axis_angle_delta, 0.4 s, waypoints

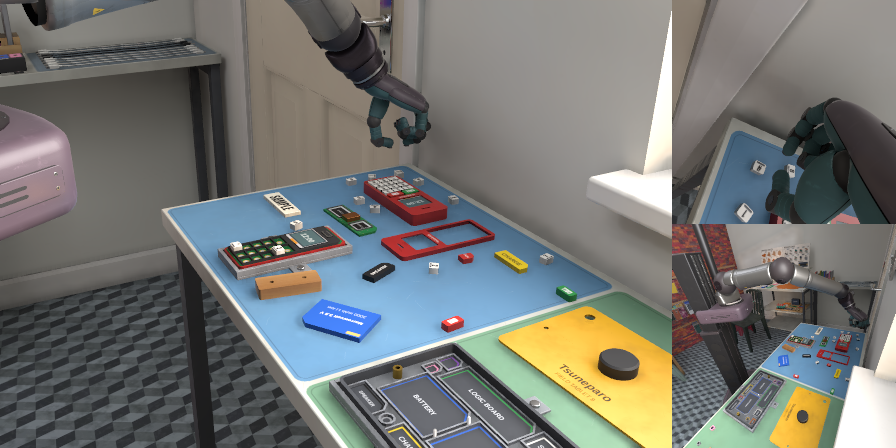R 768 -78 50, -1 1 -100, 77 -64 -1, 7, tips 17 31 107, 18 62 108, 7 43 74, -10 40 66, -22 39 60. Base. Camera -260 -647 450, 76 51 -41, 56 -83 0

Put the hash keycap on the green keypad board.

position: 0.7 -0.1 -4.8; rotation: -0.44 -0.65 -0.63 0.5; gripper: 0.6; thumb: 0.0 0.0 0.0; index: 0.0 0.0 0.0; middle: 0.0 0.0 0.0; ring: 0.0 0.0 -0.1; little: 0.1 0.0 0.0
base: 0.0 0.0 0.0
